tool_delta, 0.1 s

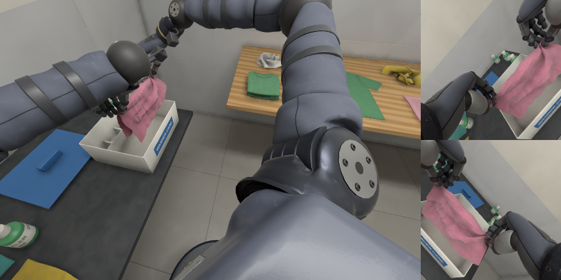R -213 334 554, -17 98 4, -98 -17 -6, 0, tips 17 41 123, 21 58 126, 4 55 125, -12 51 121, -28 52 109. L -260 334 370, -17 98 4, 85 17 -50, 0, tips 16 -42 123, 21 -55 125, 4 -54 125, -12 -50 122, -28 -52 109. Base. Head -48 52. Camera 602, 0 79 62, 100 0 0

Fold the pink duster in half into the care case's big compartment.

R501503500500500500499t500510497i499491497m500498499l500500500 L499499500500500500500t500490496i499507498m500501499r500500500l500499500 B500500497
